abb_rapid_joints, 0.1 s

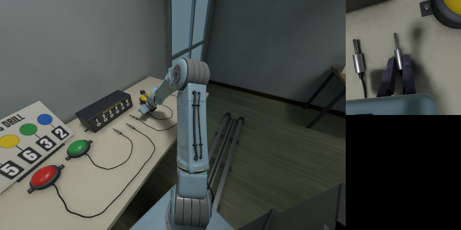R joints 47 37 28 105 33 16 98, 622 -195 17, 61 16 -78, 26 -96 1, 13. Torso joints 361. Base. Camera 2 127 557, 56 -51 -65, -68 -73 0
MoveAbsJ [47.0,37.1,28.4,105.3,33.3,16.4,98.0], vmax, fine, tool0;
g_MoveTo 12.9;
Set_torso [361.3];
Set_base [0.0,0.0,0.0];

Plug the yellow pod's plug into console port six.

MoveAbsJ [46.7,36.7,28.0,105.1,33.1,16.9,98.2], vmax, fine, tool0;
g_MoveTo 0.0;
Set_base [-0.1,0.3,0.0];
